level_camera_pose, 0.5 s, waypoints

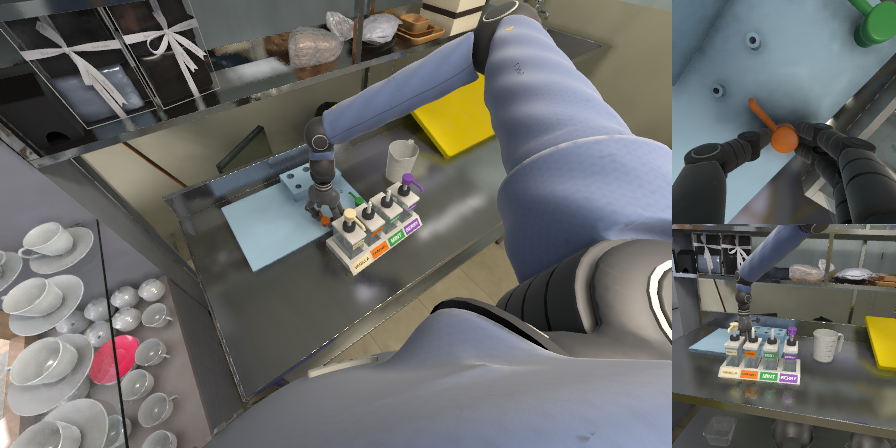R -42 766 588, 0 100 1, 94 0 -33, 29, tips 0 -28 177, 15 23 179, -15 25 178. Head -24 53. Camera 804, 0 80 59, 100 0 0
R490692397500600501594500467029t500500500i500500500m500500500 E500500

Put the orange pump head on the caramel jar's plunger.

R490685397500600500594500466012t500509498i500494498m500495499
